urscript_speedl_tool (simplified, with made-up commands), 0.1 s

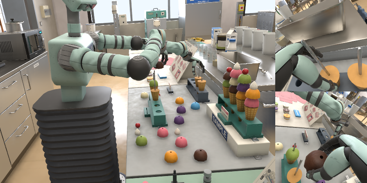R 97 316 1233, -25 94 23, 69 0 73, 45, tips 13 7 104, 18 64 105, 3 65 105. L 367 436 1439, 18 94 -29, -85 0 -52, 68, tips 13 1 105, 18 -79 106, 4 -79 105. Base. Camera 1398, -2 35 94, 100 6 0

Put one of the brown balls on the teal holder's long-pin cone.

right: speedl(in_tool([0.052, 0.008, 0.046, 0.00, 0.00, 0.00]), a=5)
right: rq_move(159)
right: set_thumb([0.000, 0.000, 0.000])
right: set_index([0.000, 0.000, 0.000])
right: set_middle([0.000, 0.000, 0.000])
left: speedl(in_tool([0.000, 0.000, 0.000, 0.00, 0.00, 0.00]), a=5)
left: rq_move(41)
left: set_thumb([0.000, 0.000, 0.000])
left: set_index([0.000, 0.000, 0.000])
left: set_middle([0.000, 0.000, 0.000])
set_base([0.000, 0.000, 0.00])
